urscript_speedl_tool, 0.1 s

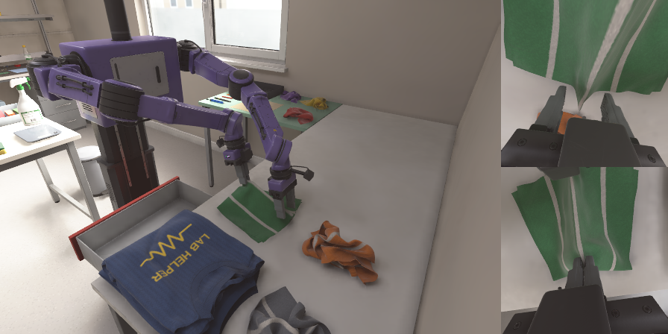R -19 533 823, 22 96 -16, -59 0 -81, 6. L 119 583 723, 16 98 -12, 58 0 81, 56. Base. Camera 1416, 0 50 86, 100 0 0

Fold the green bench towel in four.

speedl(in_tool([-0.008, 0.000, 0.029, 0.00, 0.00, 0.00]), a=5) # right
rq_move(236) # right
speedl(in_tool([0.010, -0.009, 0.048, 0.00, 0.00, 0.00]), a=5) # left
rq_move(103) # left
set_base([0.000, 0.000, 0.00])
